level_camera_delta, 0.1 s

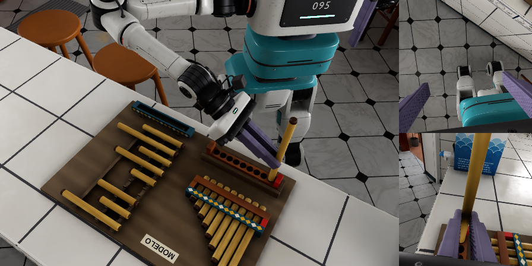R 201 633 442, 74 50 -44, -51 0 -86, 14. L 457 468 693, 0 100 0, -99 0 -17, 128. Base. Camera 1668, 3 77 63, 100 -4 0

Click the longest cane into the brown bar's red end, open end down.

R500509500500500500486 L500500500 B500500500
